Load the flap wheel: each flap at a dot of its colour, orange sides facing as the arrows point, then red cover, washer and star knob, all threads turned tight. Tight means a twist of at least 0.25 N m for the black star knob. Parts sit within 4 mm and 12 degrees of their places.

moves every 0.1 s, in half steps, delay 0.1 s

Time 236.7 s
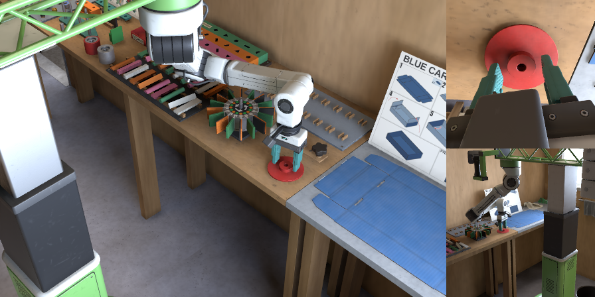C539 R544779571500600500585500447056e477721620

R500510500500500500460
R498504499500502500460
R498500499500500500460
R500498500500500500460
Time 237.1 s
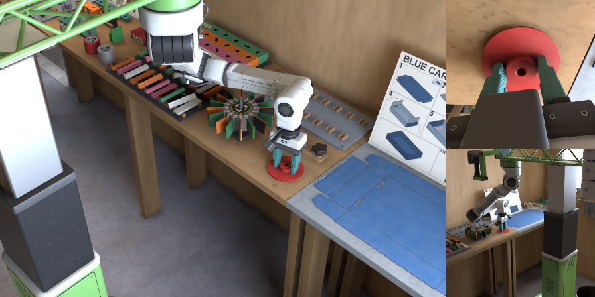C539 R544781571500600500585500447041e477722619

R500498500500500500490
R500496500500500500490
R500480500500500500490
R498458503
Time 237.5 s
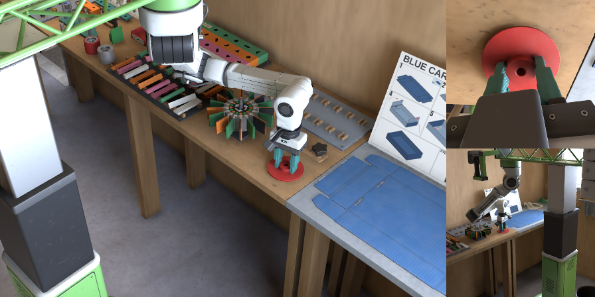C539 R544780571500600500585500447039e477722619

R490426518
R479402534e494442547
R464394555e474414565
R453400574e445414557
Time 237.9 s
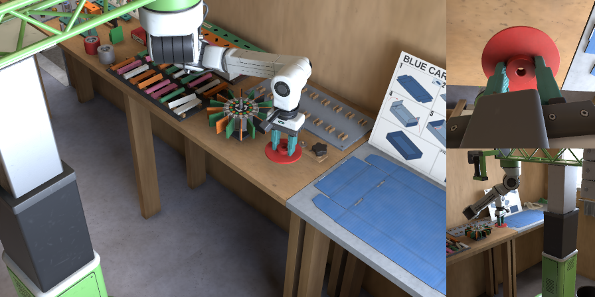C539 R541764576500600500585500447039e476716625

R440420592e406428539
R433446607e377438522
R427472615e366446504
R427490615e370452490
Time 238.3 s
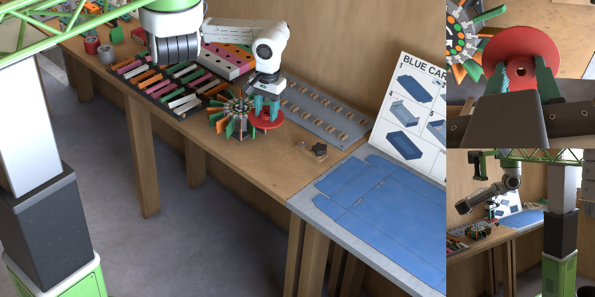C539 R528749596500600500585500447039e458700633

R433500602e392462480
R445500586e417470479
R460506560e445480484
R475512539
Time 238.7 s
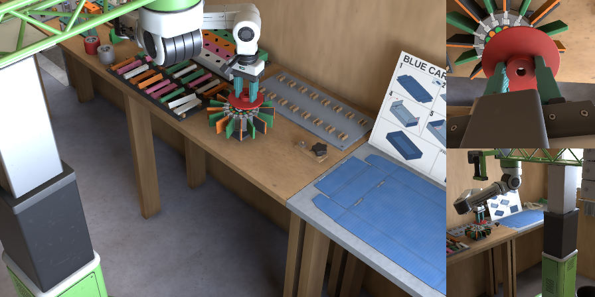C539 R515749616500600500585500447039e435691630

R489510519
R497504508
hold
hold
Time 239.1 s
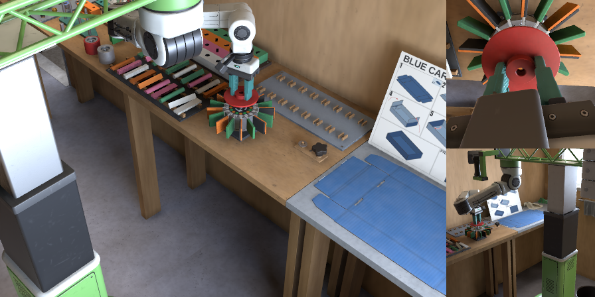C539 R512751620500600500585500447039e430690628

R500502497
R500506497
R500510497
R498512499
R500522500
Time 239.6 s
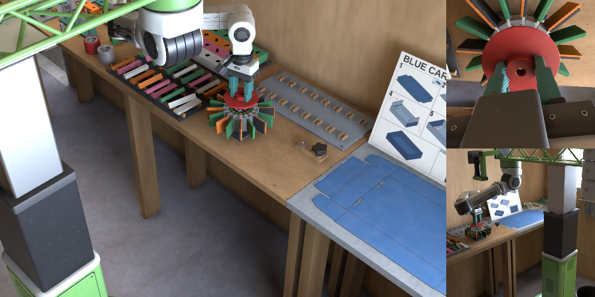C539 R512752620500600500585500447039e430691628

R500530500
R501530498
R500524500
R500516500
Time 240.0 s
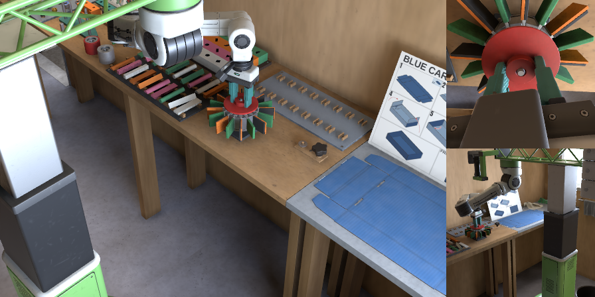C539 R512758620500600500585500447039e430694626

R500508500500500500513
hold
R500500500
hold
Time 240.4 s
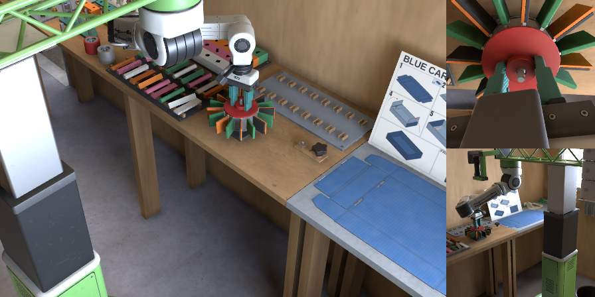C539 R512760620500600500585500447039e430695626

hold
hold
R500496497
R500480497
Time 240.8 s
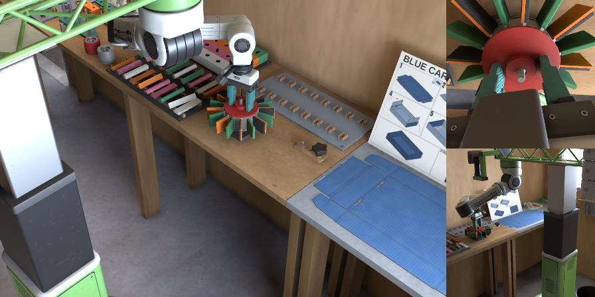C539 R512760620500600500585500447052e430695626

R501462498
R511448495500496500500
R526446487500492500488
R553464473500484500500e561500528
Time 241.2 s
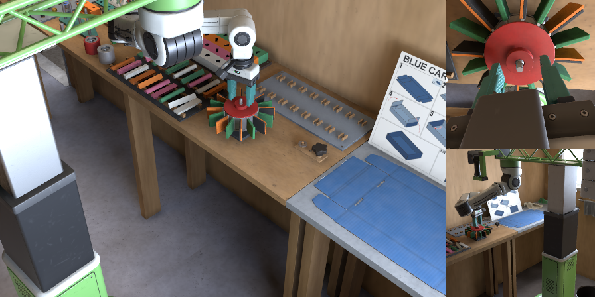C539 R513754619500600500585500448052e431693627

R577488459500476500500e590518529
R599514445500468500500e617540521
R614534438500462500500e634554508
R620556437500460500500e638562491
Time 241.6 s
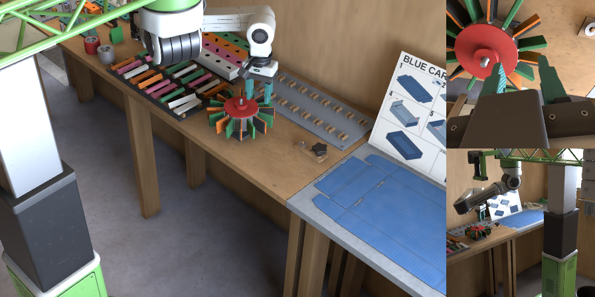C539 R528750611500600500593500463043e449696633

R616570439501462498500e626564476
R598576447501468498500e601558468
R576574458501476498500e573548466
R547556474501484498500e543532474
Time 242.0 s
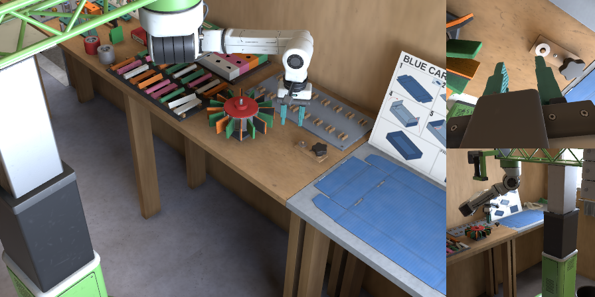C539 R552764599499600500599501489040e475709629

R526536487500492497500
R511516498
R503506500
R500500500
